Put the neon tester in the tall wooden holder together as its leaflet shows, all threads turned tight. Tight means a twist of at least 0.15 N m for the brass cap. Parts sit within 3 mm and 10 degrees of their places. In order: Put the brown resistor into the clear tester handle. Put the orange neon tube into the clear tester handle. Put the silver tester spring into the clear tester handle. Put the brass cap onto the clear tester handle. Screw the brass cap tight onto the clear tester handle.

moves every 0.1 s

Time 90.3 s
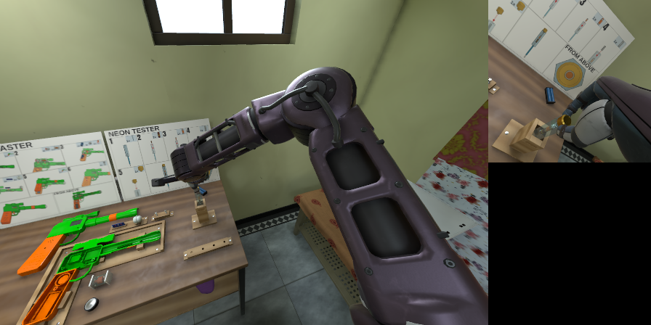C537 R462599338500600501484499599003t512529604i514552605m506537554r492534549l482534544e525524304

R499499500500547500500e472523504
R499499499500533500500t505516494r499501499
R499500499500516500500
hold
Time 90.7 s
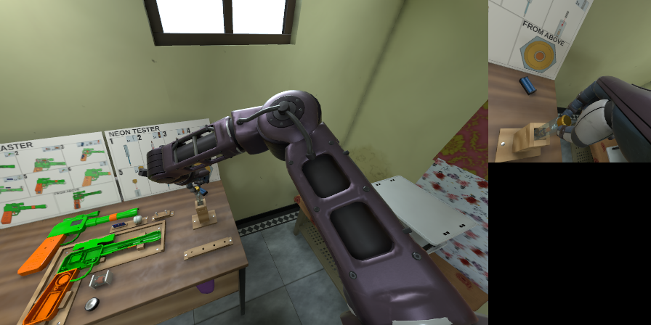C537 R462599338500600501528499596003t512528604i514551605m506538552r491535547l482535543e518530305

hold
Rt504513496i501488496
Rt501505499i500495499
Rt500499500i500501500
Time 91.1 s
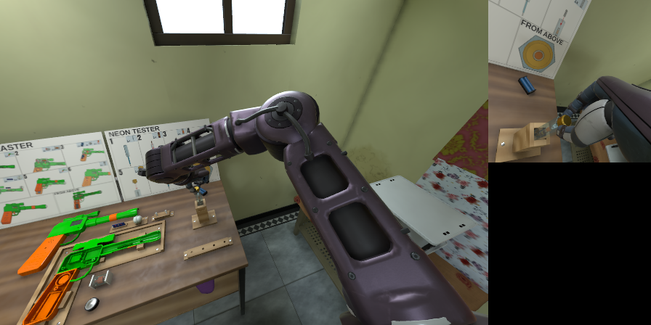C537 R462599338500600501529499596004t511528604i514552605m506538552r491535547l482535543e517531304

Rt500497500i500503500
hold
hold
R500499499500498500500i501500500
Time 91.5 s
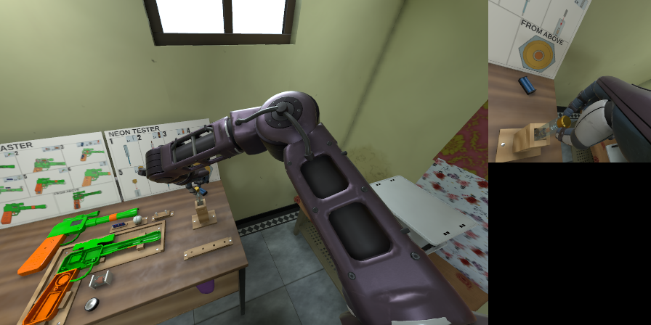C537 R462599338500600501529499596008t511525604i514555605m506538552r491535547l482535543e517531304

R500499499500479500500t500498500i500499500m500499502r500500501l500500501
R500499500500456500500t501498500i499500500m500499505r500499504l501498502e535494506
R501500499499441499500i499501500r500499503l500499504
R501500498499436499500i499501500m500500505r501498503
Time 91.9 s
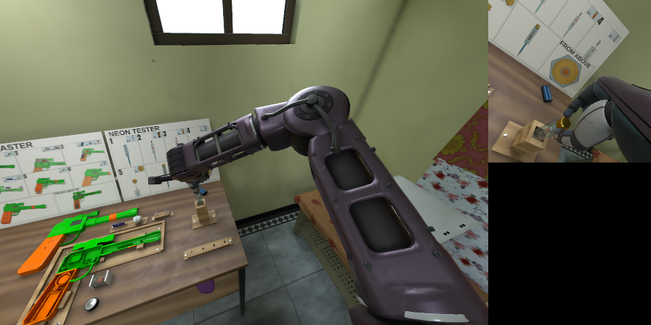C537 R462599338501600500474500596010t512523604i513555605m506537557r491534551l482533546e528529306

R500500498499439500500m500500504r500499503l500500502
R499500499500443501500m500500504r500499503l500500501
R499500499500448501500m500499503l500500501
R499499499500450500500m499500502r500500502l500500501
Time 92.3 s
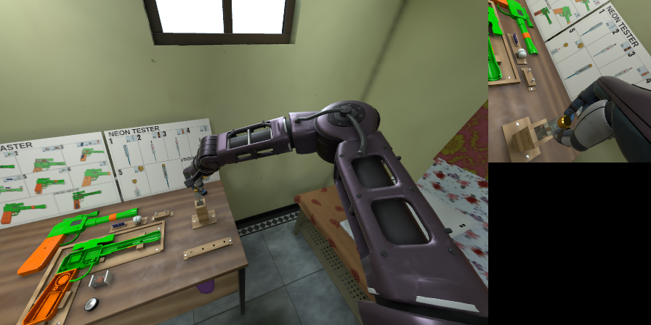C537 R462599338501600501416500554009t512523604i513555605m506536561r492533554l482533548e542535309

R499499500500453500500l500500501
R499500500499451500500l500500501
R499500500499448500500r500501501l500500501
R499500499499443500500
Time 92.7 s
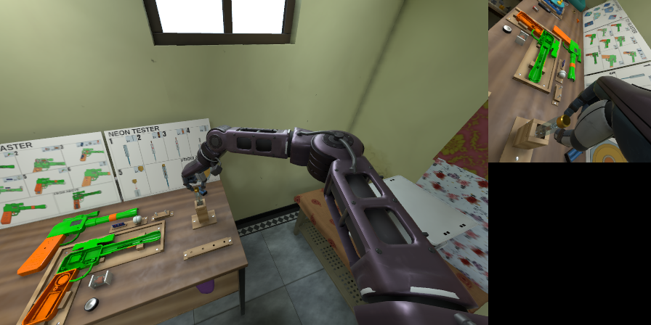C537 R462599339501600500400501493010t512523604i513555605m505537562r492534555l481533549e544550312

R499500498500439500500l501500501e456524502
R499500497500445500500e449506498
R498499497500466501500
R499498498500486500500
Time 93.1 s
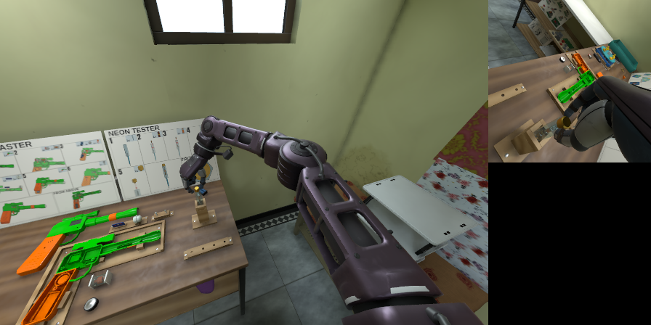C537 R462599338500600500422500438010t512523604i513555605m505537562r492534556l482533550e529555312

hold
hold
R499501500501500499500t500503500i500497500
R499501500501503499500t500505500i500495500e502495500
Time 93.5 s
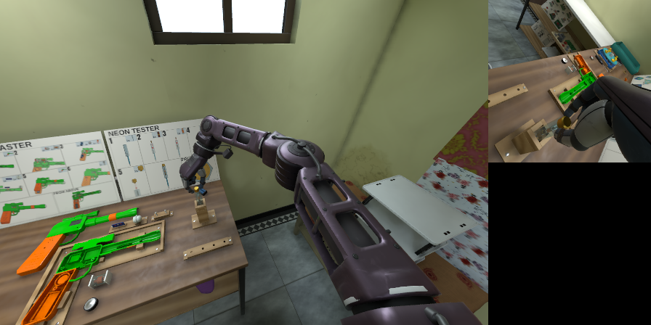C537 R462599338500600500422501437008t512525604i513554605m505537562r492534556l482533550e528555312

R500501500501518499500e520492502
R501500500501535500500t500504500i500495500
R502500499501545501500t501505498i501494498e543480500
R501499499501548501500t502511497i502488496m500500498r500500497l500500498
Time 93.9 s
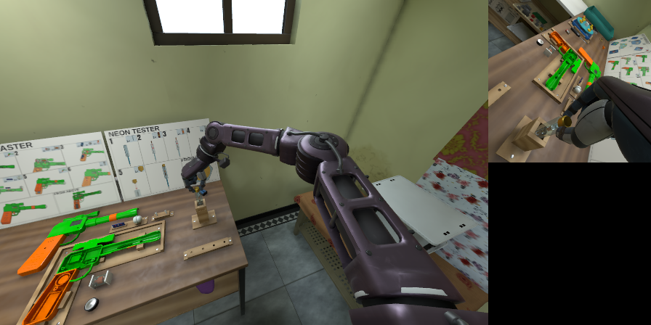C537 R462599338501600501403502476004t512527604i513552606m505537562r492534555l482533550e538550313

R500499499501549501500t503516494i503484493m500500497
R500499498501548501500t503515495e507450488
R499499498501546501500t503516495i502483494m500500497r500500498l501500498
R499499498501543501500r500500498
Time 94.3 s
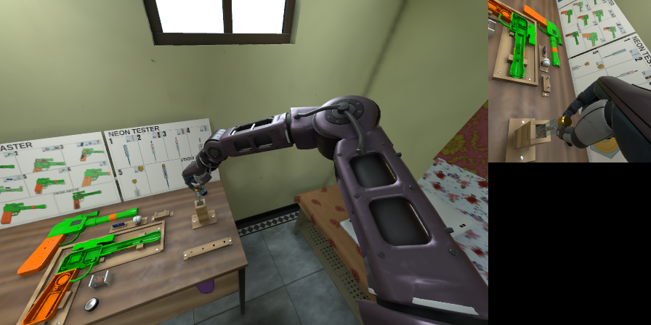C537 R462600338501600501407501537003t512528604i513551605m505537558r492534552l482533547e542533309

R499499498501540501500m500500497r500500498l500500498
R500499498500538501500r500500498l500500498e461458474
R500499499500538501500e476483487
R499499499500541501500m500500498r500500498l500501498e490504501
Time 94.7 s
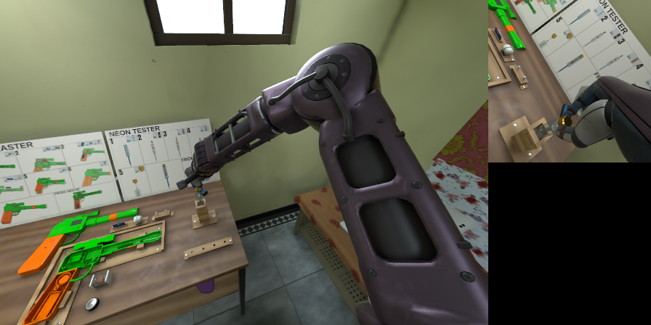C537 R462600338501600501436500577003t511528604i513551606m505537556r492534550l482533545e529517300

R499499499501545501500e492516508
R499499499501548501500e489524512
R498499499501549500500t504516494m500501498r500501499l500501499e484529512
R498499499500549500500
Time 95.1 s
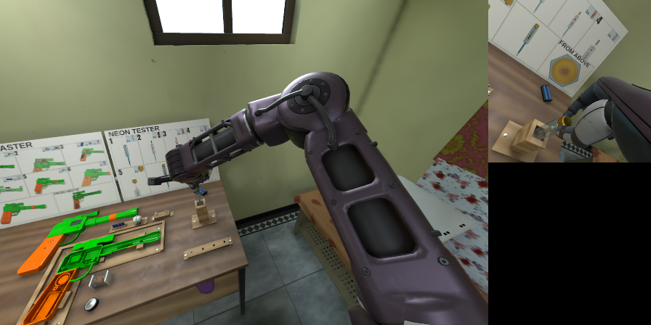C537 R462599338501600501493499600004t512528604i513551606m505538554r492534548l482535543e525524304

R499500499500547500500e472524504
R499499499501533500500
Rr500501499
hold
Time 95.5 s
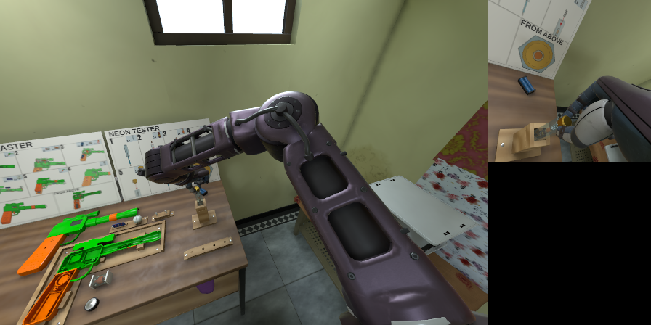C537 R462599338501600501529498596004t512528604i513551606m505538553r492535548l482535543e517531304

R500500499
hold
Rt502509497i502491497
Rt500501500i500499500
Rt500498500i500502500
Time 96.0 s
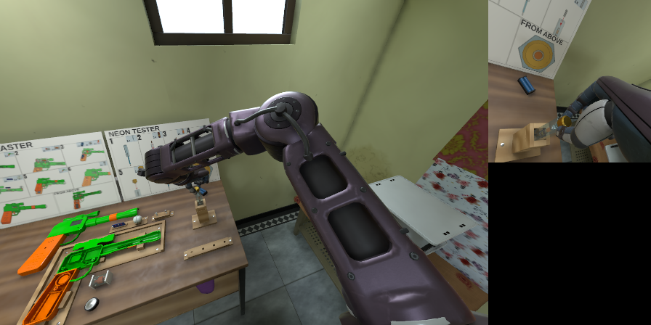C537 R462599338501600501529498596005t512527604i513551606m505538553r492535547l482535543e517531304

Rt500496500i499504500
hold
hold
Ri500502500m500500503r500498502l500500502
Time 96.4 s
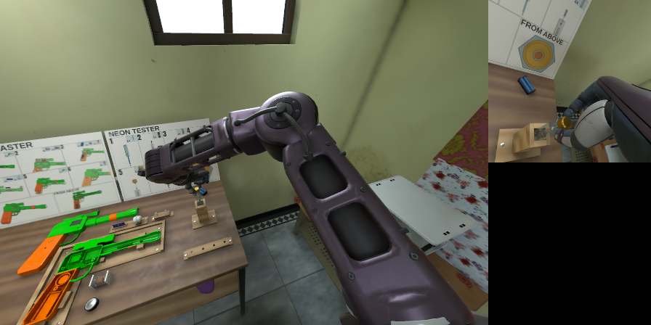C537 R462600338501600501529498596010t512523604i512555606m505538553r492535547l482535543e517531304

Ri500501500m500499505r500499505l500499503
R500499499500490500500t501500500m500499503l501497504
R500500500499468500500m500499505r500500503l500498504e526493504
R500500500499447500500m500500505r500500502l500500503
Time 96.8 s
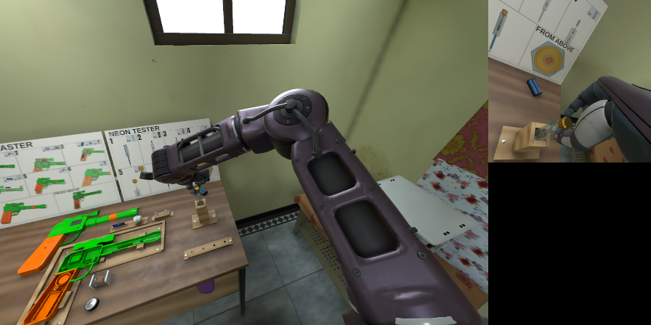C537 R462600339501600501505499600010t513523604i513556606m505536559r492534552l482533548e521530305

R501500499499436500500l500500502
R501499498499436500500m500500502r500500502
R500499499500441500500m500500501l500500501
R499499499500445500500m500500501r500500502
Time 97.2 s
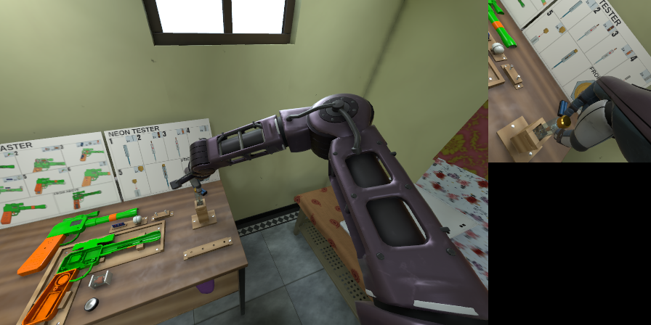C537 R462600338501600501432500573010t513523604i513556606m505536562r492534554l482533549e538532308

R499500499500449500500
R499499499499451500500
R499500500499452500500
R499500500499449500500
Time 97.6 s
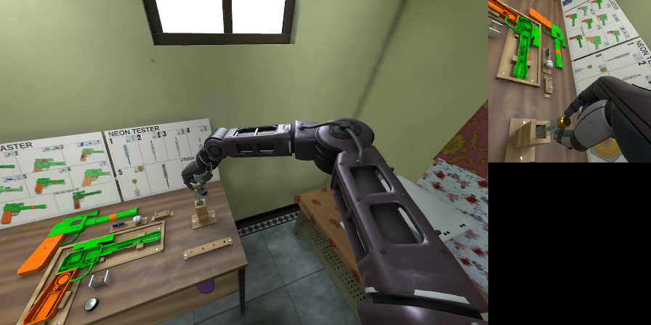C537 R462599338502600501402502518010t513523604i513556606m505537562r492534555l482533550e545543311

R499500499499446500500
R499500498500441500500
R499500498499439500500e447514499
R498500498500453501500
